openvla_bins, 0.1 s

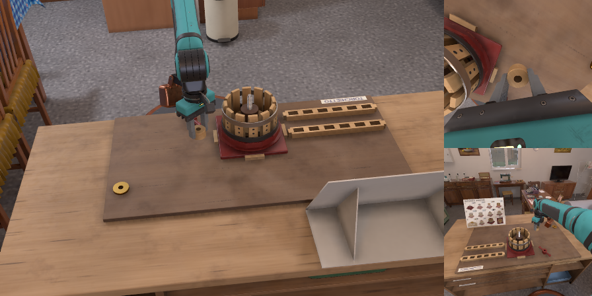R -70 -53 1461, 4 75 66, -71 49 -50, 39. Camera 1049, -4 -75 -66

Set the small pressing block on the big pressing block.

138 114 125 128 128 128 69
